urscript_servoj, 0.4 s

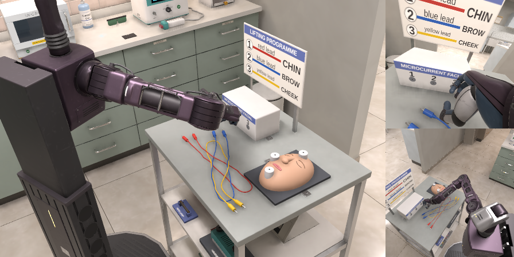R joints 55 77 -86 115 19 -47 121, 476 -320 93, 31 34 -89, 75 -66 1, 10, tips 14 23 90, 14 55 91, 5 36 62, -8 34 55, -18 33 50. Torso joints 732. Base. Camera -572 -1000 938, 63 52 -57, 59 -80 -8
servoj([0.9544, 1.3526, -1.4959, 2.0080, 0.3363, -0.8257, 2.1173])
rq_move(223)
set_thumb([0.014, 0.023, 0.090])
set_index([0.014, 0.055, 0.091])
set_middle([0.005, 0.036, 0.062])
set_ring([-0.008, 0.034, 0.055])
set_little([-0.018, 0.033, 0.050])
set_torso([0.732])
set_base([0.000, 0.000, 0.0000])

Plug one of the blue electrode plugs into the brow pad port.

servoj([0.8995, 1.3132, -1.5022, 1.9526, 0.2743, -0.8147, 2.1662])
rq_move(218)
set_thumb([0.014, 0.022, 0.090])
set_index([0.014, 0.056, 0.092])
set_ring([-0.009, 0.034, 0.056])
set_little([-0.018, 0.033, 0.049])
set_base([0.000, 0.000, -0.0001])
